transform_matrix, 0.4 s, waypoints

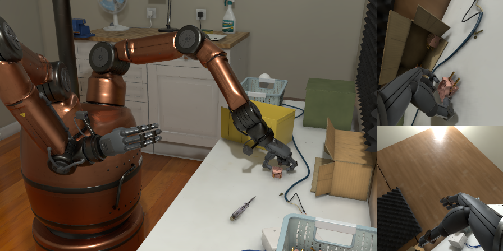R 389 -278 257, 69 71 16, 65 -70 31, 81, tips 13 -10 103, 18 89 104, 3 90 105, -11 90 102. L 653 100 11, -2 24 -97, -99 -12 -1, 27, tips 13 -12 90, 13 -66 92, 5 -36 62, -8 -34 55. Camera 764 -1053 585, -32 88 -35, 94 34 0
right matrix: -0.333 0.646 0.686 0.389 0.113 -0.695 0.710 -0.278 0.936 0.314 0.159 0.257; gripper: 0.081; thumb: 0.013 -0.010 0.103; index: 0.018 0.089 0.104; middle: 0.003 0.090 0.105; ring: -0.011 0.090 0.102
left matrix: 0.121 -0.992 -0.024 0.653 -0.962 -0.123 0.245 0.100 -0.246 -0.006 -0.969 0.011; gripper: 0.027; thumb: 0.013 -0.012 0.090; index: 0.013 -0.066 0.092; middle: 0.005 -0.036 0.062; ring: -0.008 -0.034 0.055

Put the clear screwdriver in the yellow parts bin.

right matrix: -0.333 0.646 0.686 0.388 0.113 -0.695 0.710 -0.278 0.936 0.314 0.159 0.257
left matrix: 0.121 -0.992 -0.024 0.651 -0.962 -0.123 0.245 0.091 -0.246 -0.007 -0.969 0.047; thumb: 0.013 -0.012 0.091; ring: -0.008 -0.034 0.054
